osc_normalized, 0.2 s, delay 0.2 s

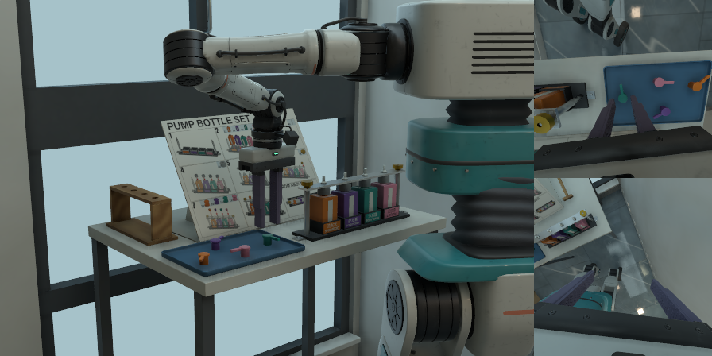R 315 -199 421, 0 0 -100, 0 -100 0, 128. L 284 384 61, 0 0 -100, -61 79 0, 35. Base. Camera -1168 563 465, 97 -12 -21, -12 -99 0

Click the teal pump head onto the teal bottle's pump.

[0.000, 0.000, 0.000, 0.000, 0.000, 0.000, -1.00, 0.001, -0.001, -0.078, 0.000, 0.000, 0.000, 0.45, 0.000, 0.000, 0.000]
